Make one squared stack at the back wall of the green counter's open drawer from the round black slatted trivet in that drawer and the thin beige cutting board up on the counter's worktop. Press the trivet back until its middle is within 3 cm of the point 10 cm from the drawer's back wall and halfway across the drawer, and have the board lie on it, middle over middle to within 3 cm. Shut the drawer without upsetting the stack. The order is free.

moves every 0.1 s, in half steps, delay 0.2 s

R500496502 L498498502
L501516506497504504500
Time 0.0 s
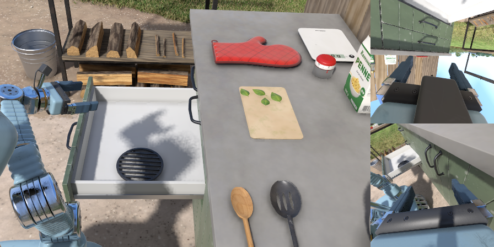C541 R507693300531547583592507462094e416674283 L436684486575531558441493580094e429675382

L506544517495510509500
R498498502 L508574525491516517500
L510596530487522522500e480474558
L510610530484526524500e480472572
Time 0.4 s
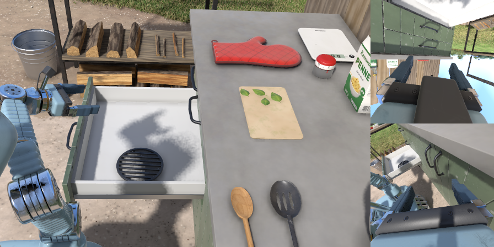C541 R507693300530547583592507462094e417674283 L437690488576536554445493583094e427674384

L508614525484526526500e479476576
L507614521484526526500e481480576
L506614517484526526500e487484579
L510614518486526528500e490488581
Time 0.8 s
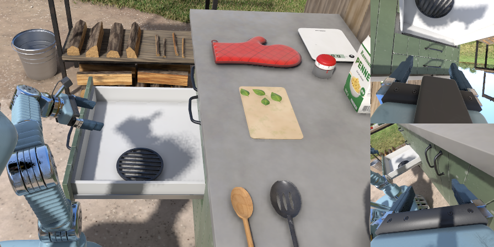C541 R507693300530547583592507462094e416674283 L439713493576555535463494593094e423669398

L511612520488524529500e494492582
L514610526489524531500
L517606533491522531500
L517590533494518527500
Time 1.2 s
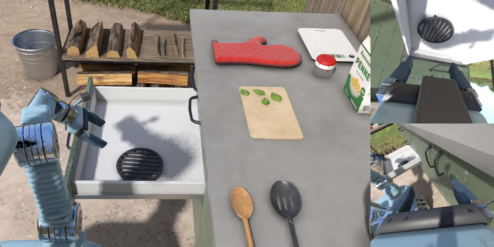C541 R507693300531547583592507462094e416674283 L441738497568572515482497598094e420666415

L514570528495514523500
L509548520497510518500
L506530513501506510500
L503514508501502506500
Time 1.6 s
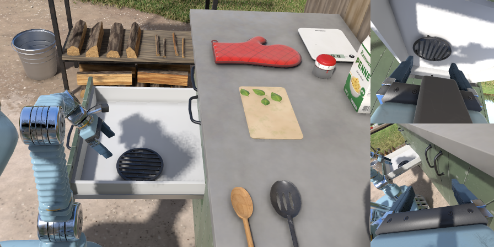C541 R507693300531547583592507462094e416674283 L445756504555584502495500600094e419666432

L501502504500500502500
hold
hold
hold
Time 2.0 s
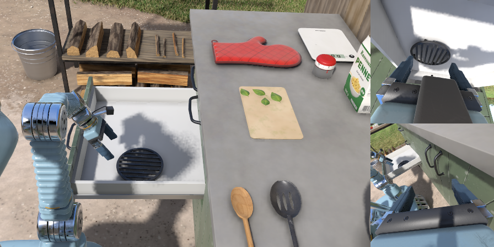C541 R507693300531547583592507462094e416674283 L446759505552586501497500600094e419667436

hold
L498496500
hold
L498496500
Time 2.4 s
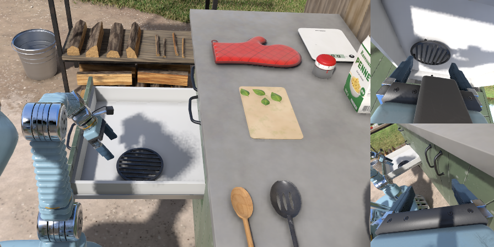C541 R507693300531547583592507462094e416674283 L446759505552586501497500600094e419667436

hold
hold
L498502500500500502500
L496526499499500508500
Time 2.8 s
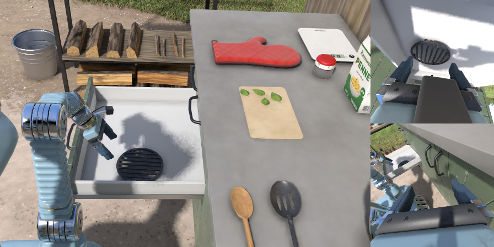C541 R507693300531547583592507462094e416674283 L446759505552586501497500600094e419667436

L496554497500500514500
L496578497499500518500
L496586497499500518500
L504574499500500512500
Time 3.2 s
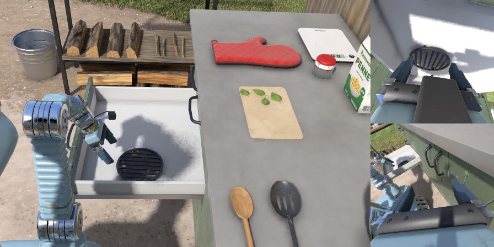C541 R507693300531547583592507462094e416674283 L445767505545589501497500600094e419668438

L514552500501498504500
L524526499500492500500
L536508499500484500500
L552496501502472500500
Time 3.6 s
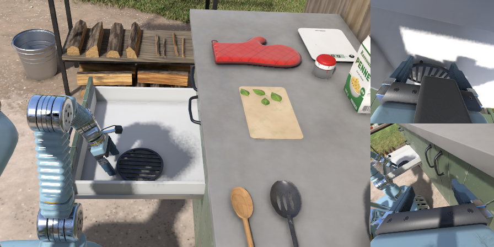C541 R507693300531547583592507462094e416674283 L447781505539592501496500600094e419670447

L564496507502466500500
L570496518500466500500
L571496528500468500500
L572496537500472498500
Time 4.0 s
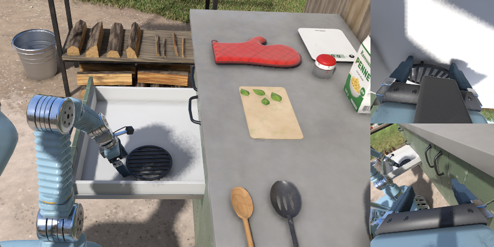C541 R507693300531547583592507462094e416674283 L459782505538592509476500597094e420670447

L569496540500478498500
L564496546500482500500
L564498550500482500500
L561498551500484498500
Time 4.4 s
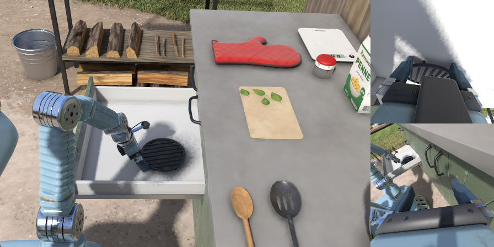C541 R507693300531547583592507462094e416674283 L471782512536592515461500592094e422672453

L557496553500488498500
L549496552502490498500
L542498546502490500500
L532498533e508522531
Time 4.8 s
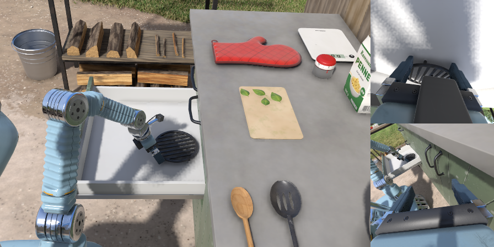C541 R507693300531547583592507462094e416674283 L486781524534592519451500587094e424677463

L519496521500496500500
L506496511
hold
hold
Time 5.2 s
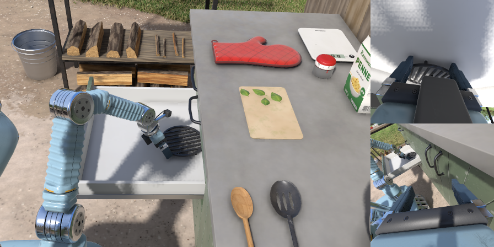C541 R507693300531547583592507462094e416674283 L492782530533592520447500585094e427682470

hold
L494468497
L489438492502500498500
L486408484508506497500
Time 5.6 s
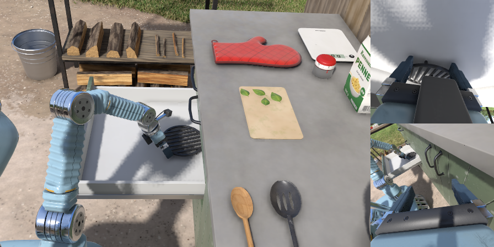C541 R507693300531547583592507462094e416674283 L492781530533592520447500585094e427682471

L487396476513514496500
L492398469519522495500
L497412465525526492497
L499428465527528492500
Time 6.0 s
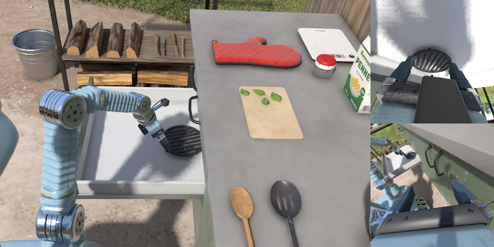C541 R507693300531547583592507462094e416674283 L490763526537590525453495588094e424675458

L501436468527528492500
L503442466527528492500
L503442466527528492500
L503440466527528492500
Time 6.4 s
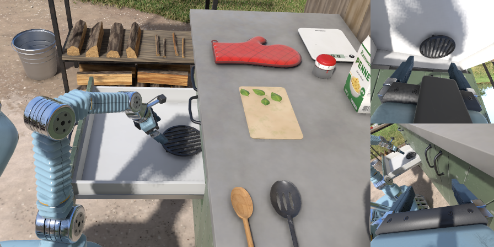C541 R507693300530547583592507462094e416674283 L490748519547581533470479593091e421668441

L503438466527528492497
L505436466527528492500
L505434464527528492500
L505434464525526492500
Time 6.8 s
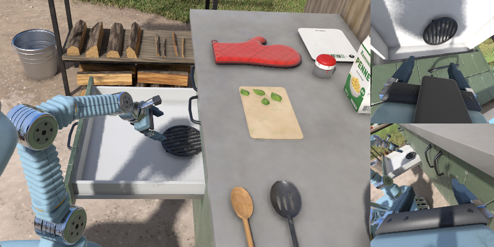C541 R507693300530547583592507462094e416674283 L491736512559571538487461591088e413667430

L505430464525526492500
L507426465527528492500
L507424463527528492500
L507420463527528492500
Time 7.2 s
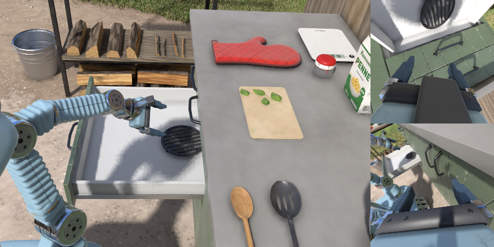C541 R507693300530547583592507462094e416674283 L492724505569561539500447585088e401668423

L509416463527528492500
L509414463527528492500
L511410463525528492500
L512404461525528492500
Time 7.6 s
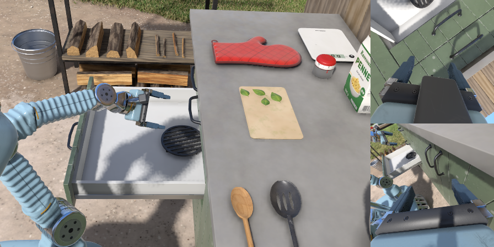C541 R507693300530547583592507462094e416674283 L494707497580549534512430570088e391671420

L514398460528528490500
L514394462528528490500
L516386460527528492500
L518386460525526492500
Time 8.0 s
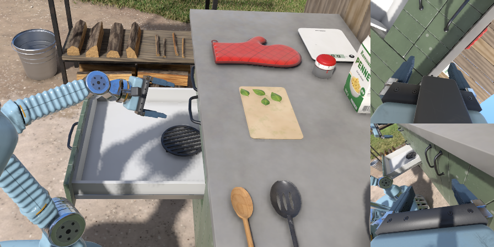C541 R507693300530547583592507462094e416674283 L497685488590536525521415549088e384673422

L522386461525526492500
L534394462525526492500
L552402463523524491500
L574420466522522491500
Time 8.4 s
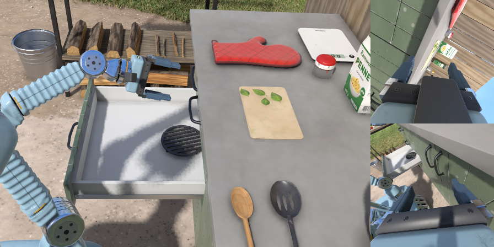C541 R507693300531547583592507462094e416674283 L501661480595528513524407528088e385674426

L589438468517520492500
L605462473513516494500
L612482480511510495500
L613496484509506495500
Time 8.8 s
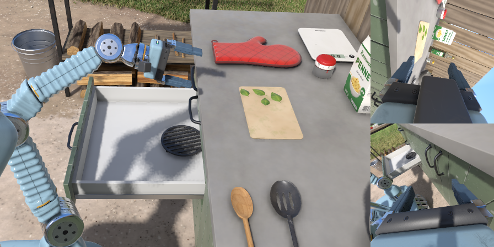C541 R507693300531547583592507462094e416674283 L517646472597522501522403510088e396671436

L613502486507506497500
L615506488505506497500
L611506490505506497500
L594504489505504497500
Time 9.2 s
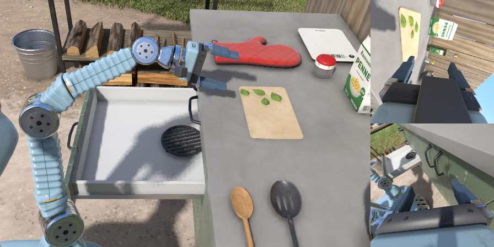C541 R507693300531547583592507462094e416674283 L541646469598521497521402503088e414669444

L576502491503504496500
L550500493
L529500496
L510498497502500498500
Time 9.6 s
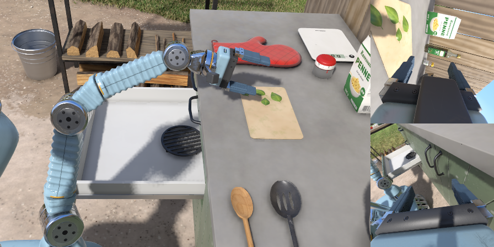C541 R507693300531547583592507462094e416674283 L559647467598519494519402500088e432673452

L502496500
L498496502500500500500
hold
hold
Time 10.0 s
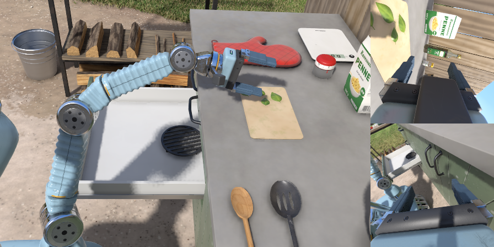C541 R507693300531547583592507462094e416674283 L562647466598519495519402499088e436674453

L504506501499494506497
L512516502498486514492
L520526505497480522500
L521530507496474526495
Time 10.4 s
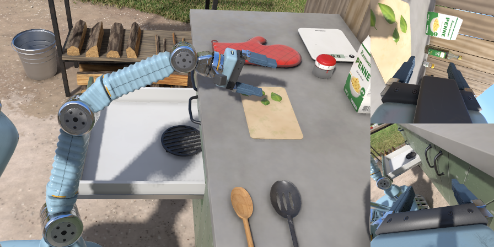C541 R507693300531547583592507462094e416674283 L563648466598522497522402500080e437674453

L521534507496472526500
L521534505496472528494
L521532507496472528500
L521532505496472526497
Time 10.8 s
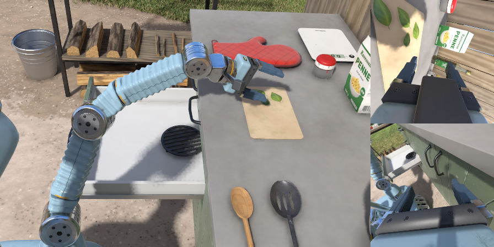C541 R507693300531547583592507462094e416674283 L567655467591539513539408508069e446676450

L516532504497478522500
L510532503498484516500
L504530503499490510500
L496526501
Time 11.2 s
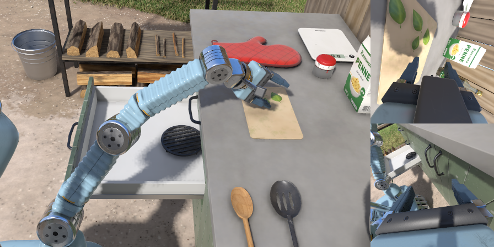C541 R507693300531547583592507462094e416674283 L572663468579555527552417518066e464681443

L483514506
L468506512
L451506517
L434506525
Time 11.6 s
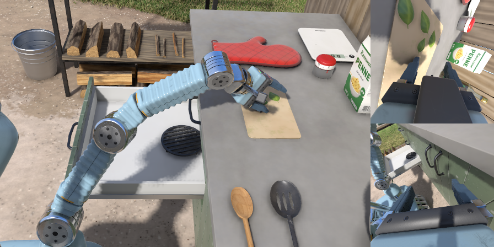C541 R507693300531547583592507462094e416674283 L570667469577557529553418520065e462680444

L425504528
L425504528
L423506527
L423506527
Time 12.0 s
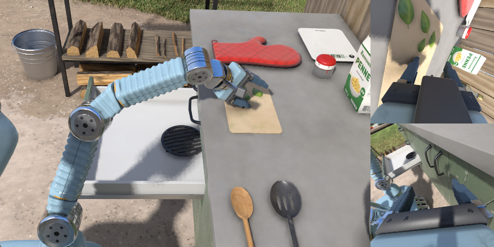C541 R507693300530547583592507462094e416674283 L558667473577557529553418520065e445674448

L423504527
L428504526
L436506525
L447504521
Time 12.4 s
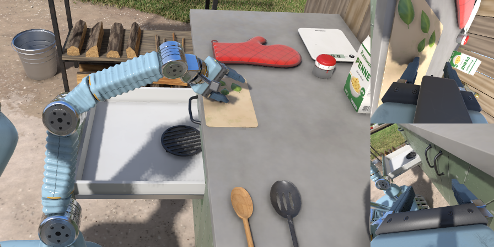C541 R507693300530547583592507462094e416674283 L541667479577557529553418520065e428671449

L462498513
L475490506
L474478486503500496500
R498496500 L465468465506500487500
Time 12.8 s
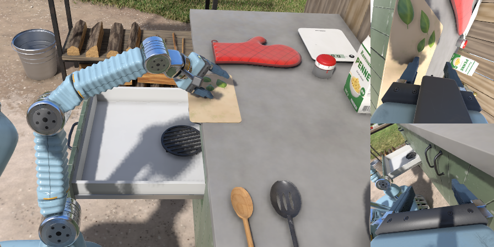C541 R507693300530547583592507462094e416674283 L531666482577557529553418520066e418671448

L446472440509498479500e410498469
L434486424510498475500
L427494417510498471500
L429496417510500473500
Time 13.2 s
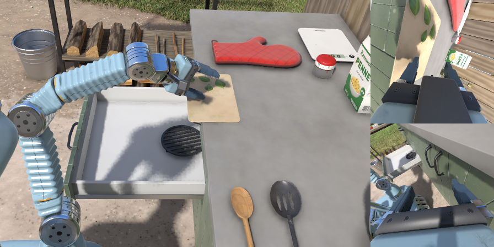C541 R507693300530547583592507462094e416674283 L523662474582547532544412517066e408670445

L441496431509500477500
L455496447507500483500
L469498465504500488500
L481498479503500494500
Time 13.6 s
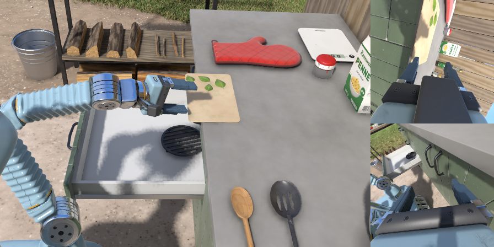C541 R507693300530547583592507462094e416673283 L510661458589529536527404510066e385674435

L491498491
hold
hold
L498498502
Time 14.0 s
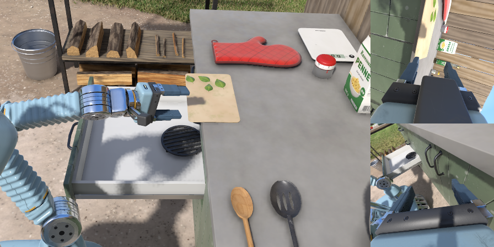C541 R507693300530547583592507462094e416674283 L506661454590524536523403508066e379676430

hold
L498498502
L497498504
hold
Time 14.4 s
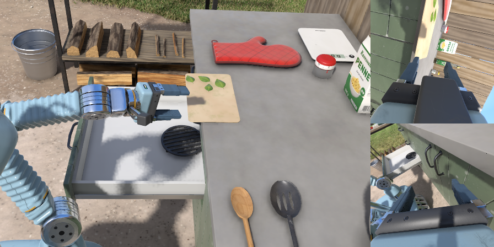C541 R507693300531547583592507462094e416674283 L506661454590524536523403509066e379676430

hold
hold
L498512500503498490497
L496530499507498483490
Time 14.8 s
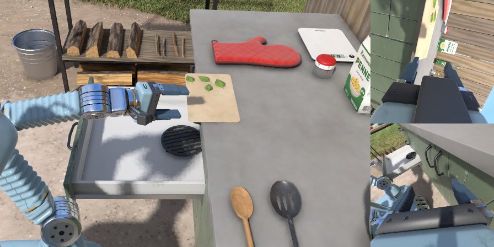C541 R507693300531547583592507462094e416674283 L506661454590524536523403509066e379676430

L496544499509498477500
L498550502510498473484
L513546506509500477500
L536536513506500485489
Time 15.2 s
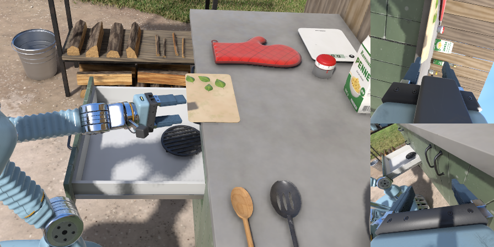C541 R507693300531547583592507462094e416674283 L506668454592511539510401504049e375678420

L546520521
L538508520500500498469
L522500513
L511498508
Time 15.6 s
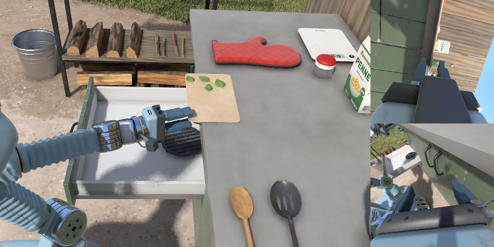C541 R507693300531547583592507462094e416674283 L513675457592501539500400500025e389676393

hold
hold
L495496503
L478488509500498500500
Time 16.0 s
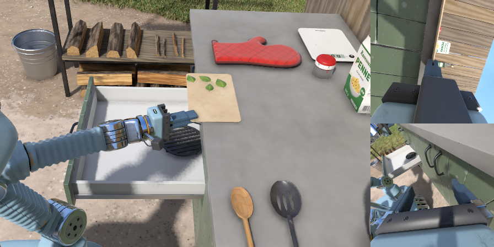C541 R507693300531547583592507462094e416674283 L515675458592500539500400500002e394674393

L457482516500496500500
L434484525500492498500
L418490533500490498500
L412492536500488500500
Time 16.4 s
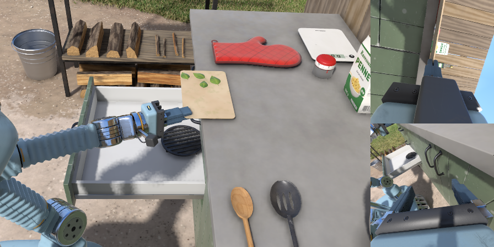C541 R507693300530547583592507462094e416673283 L510673460591501541500400500002e388675396

L411494540500486500500
L411496544502486500500e427544530
L416502549500488500500e432546535
L432516567500490500500e456532528
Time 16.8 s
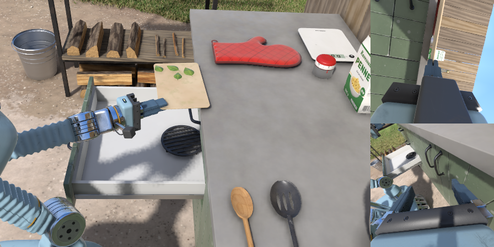C541 R507693300530547583592507462094e417673283 L492673467587500549500400500002e372682401

L452532582e486510514
L470546593502496500500e518482503
L484554597e547462497
L495564592e564450503
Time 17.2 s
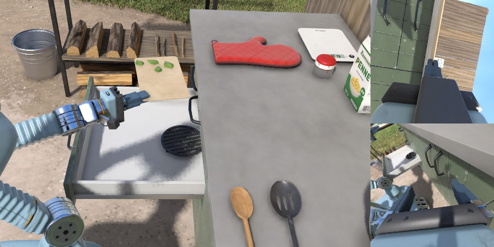C541 R507693300530547583592507462094e417674283 L479678482585500553500400500002e363689408

L494570586498500500500e566452520
L493578578
L494588568500502502500
L496594554500502502500
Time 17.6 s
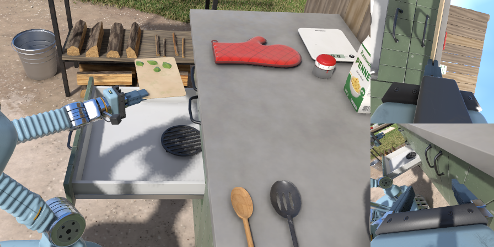C541 R507693300531547583592507462094e416674283 L478692501585500553500400500002e373680411

L498602540498504502500e555474567
L498608530497504504500e560476571
L499608522497506504500e564482578
L506606517497506504500
